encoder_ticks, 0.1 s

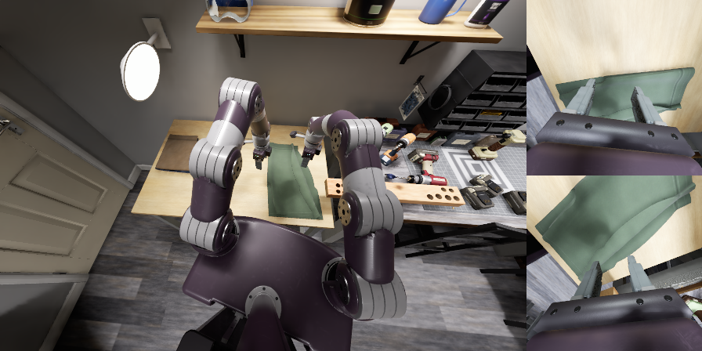R joints -22 58 5 72 0 45 111, 531 -2 1004, -1 0 -100, 100 0 -1, 47. L joints 2 44 18 94 1 25 -92, 471 203 974, 0 0 -100, 100 1 0, 65. Torso joints 848. Base. Head 20 60. Camera 6 23 1707, 46 17 -87, 35 -94 0
1802,2704,2108,2872,2054,2559,3312,47,2072,2544,2255,3113,2054,2328,1002,65,848,0,0,2048,2278,2733

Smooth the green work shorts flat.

1802,2704,2109,2872,2054,2558,3312,47,2073,2544,2255,3113,2053,2328,1003,65,848,11,-37,2114,2277,2733
